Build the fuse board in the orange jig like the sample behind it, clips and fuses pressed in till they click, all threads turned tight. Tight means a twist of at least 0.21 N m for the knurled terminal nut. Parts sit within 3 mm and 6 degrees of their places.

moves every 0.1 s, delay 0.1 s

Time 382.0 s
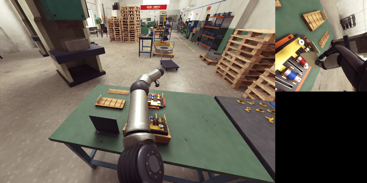C538 R521621410513597520404507526000t513533604i514545605m505537553r491535548e503569334 E420538

R505521499
R500510499
hold
hold
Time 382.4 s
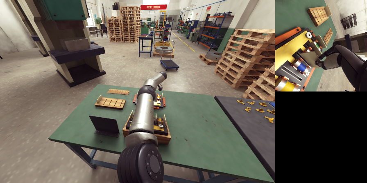C538 R526630410513597519404508526000t512533604i514545605m505537553r491535548e509575333 E420538

R499499498
hold
hold
hold
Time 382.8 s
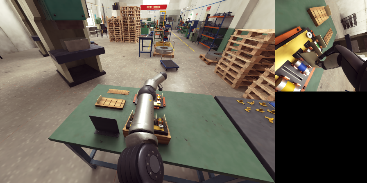C538 R526630410513597519404508526000t513533604i514545605m505537553r491535548e509575333 E420538

hold
hold
R499499499
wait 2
R498501498500499501500
R497504497500498502500
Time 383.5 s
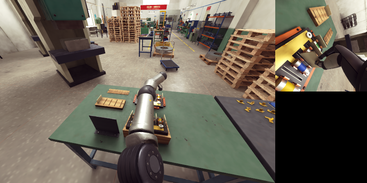C538 R526630410513597519404508526000t513533604i514545605m505537553r491535548e509575334 E420538

R497505497
R497504498500498501500
R498503498
R498504498
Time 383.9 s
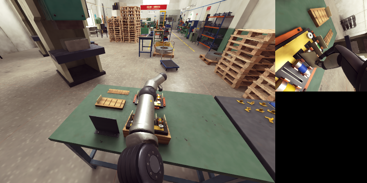C538 R525631410511597519403506525000t512533604i514545605m505537553r491535548e510576333 E420538

R499504498
R499504499
R499503499
R499502500501500500500
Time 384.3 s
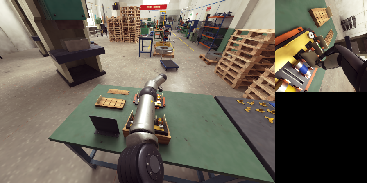C538 R525633410511597519403506524000t513533604i514545605m505537553r491535548e511577333 E420538

R500501499502500502500
R501501497504500503500
R503502494507501506500
R504502493510501508500
